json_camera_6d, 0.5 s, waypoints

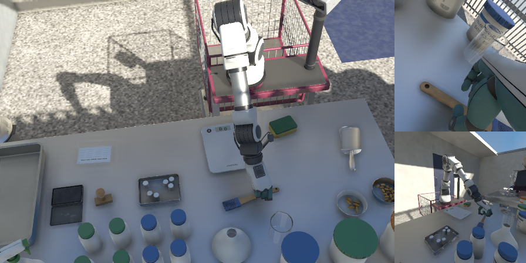R 226 212 1519, 5 62 78, 32 73 -60, 15, tips 17 26 107, 17 68 108, 6 43 74, -10 40 66. Camera 2253, -5 -62 -78
{"arm": {"position": [0.226, 0.212, 1.519], "rotation": [0.946, -0.279, 0.165, 0.321, 0.730, -0.603], "gripper": 0.015, "thumb": [0.017, 0.026, 0.107], "index": [0.017, 0.068, 0.108], "middle": [0.006, 0.043, 0.074], "ring": [-0.010, 0.040, 0.066]}}

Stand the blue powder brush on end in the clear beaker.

{"arm": {"position": [0.230, 0.230, 1.543], "rotation": [0.946, -0.277, 0.169, 0.322, 0.734, -0.598], "gripper": 0.015, "thumb": [0.017, 0.025, 0.107], "index": [0.017, 0.068, 0.108], "middle": [0.006, 0.044, 0.074], "ring": [-0.010, 0.040, 0.065]}}
